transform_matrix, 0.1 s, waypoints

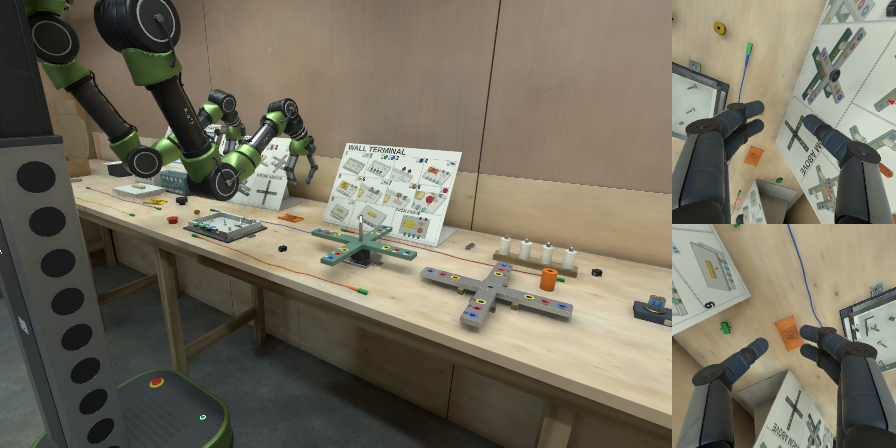R 587 -209 152, -4 0 -100, -95 32 4, 34, tips 0 -26 146, 12 25 147, -12 25 146. L 596 127 181, -3 -1 -100, 95 30 -3, 43, tips 0 30 146, 12 -30 147, -12 -30 147. Base. Camera -369 -1015 412, 78 54 -32, 57 -82 0
right matrix: -0.317 -0.948 -0.045 0.587 -0.949 0.317 0.005 -0.209 0.010 0.044 -0.999 0.152; gripper: 0.034; thumb: 0.000 -0.026 0.146; index: 0.012 0.025 0.147; middle: -0.012 0.025 0.146
left matrix: -0.299 0.954 -0.029 0.596 0.954 0.299 -0.006 0.127 0.003 -0.029 -1.000 0.181; gripper: 0.043; thumb: 0.000 0.030 0.146; index: 0.012 -0.030 0.147; middle: -0.012 -0.030 0.147
base: 0.000 0.000 0.000

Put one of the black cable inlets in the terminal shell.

right matrix: -0.303 -0.952 -0.047 0.587 -0.953 0.303 0.007 -0.209 0.008 0.046 -0.999 0.152
left matrix: -0.303 0.952 -0.028 0.596 0.953 0.303 -0.004 0.126 0.005 -0.028 -1.000 0.181
base: -0.003 -0.052 0.000
